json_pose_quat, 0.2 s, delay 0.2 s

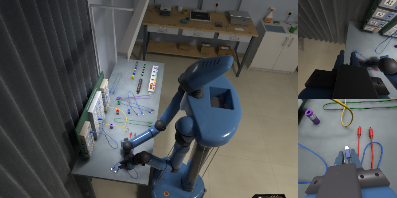R 517 -41 19, 21 -68 -71, -96 -29 -1, 25. L 470 311 253, 71 -1 -71, -1 -100 0, 22. Base. Camera 240 1045 1686, 6 -70 -71, -99 -14 5
{"right": {"position": [0.517, -0.041, 0.019], "rotation": [0.226, 0.742, -0.550, 0.310], "gripper": 0.025}, "left": {"position": [0.470, 0.311, 0.253], "rotation": [0.002, 0.924, -0.003, 0.382], "gripper": 0.022}, "base": [0.000, 0.000, 0.000]}

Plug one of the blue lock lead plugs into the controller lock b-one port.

{"right": {"position": [0.517, -0.041, 0.018], "rotation": [0.225, 0.743, -0.550, 0.308], "gripper": 0.000}}
